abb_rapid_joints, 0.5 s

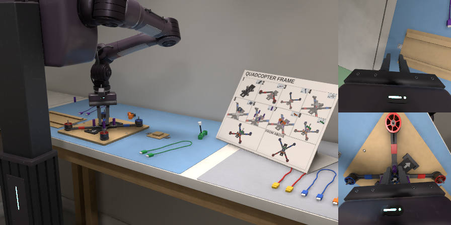R joints 74 13 -110 109 -72 -22 144, 289 -4 53, 0 0 -100, -66 76 0, 19. L joints 97 105 -121 126 -57 -35 -77, 336 456 132, 29 25 -92, 4 -97 -25, 22. Torso joints 870. Base. Camera -895 -925 494, 86 44 -26, 46 -89 -1
T_ROB_R: MoveAbsJ [74.3,12.6,-110.4,108.7,-72.0,-22.2,144.4], vmax, fine, tool0;
T_ROB_R: g_MoveTo 19.4;
T_ROB_L: MoveAbsJ [96.5,105.3,-120.6,126.4,-57.3,-34.7,-76.7], vmax, fine, tool0;
T_ROB_L: g_MoveTo 22.4;
Set_torso [869.7];
Set_base [0.0,0.0,0.0];

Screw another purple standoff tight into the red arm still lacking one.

T_ROB_R: MoveAbsJ [83.1,8.5,-119.3,110.3,-63.3,-16.6,82.0], vmax, fine, tool0;
T_ROB_L: MoveAbsJ [96.5,105.3,-120.6,126.4,-57.4,-34.7,-76.7], vmax, fine, tool0;
Set_base [0.1,0.0,0.0];
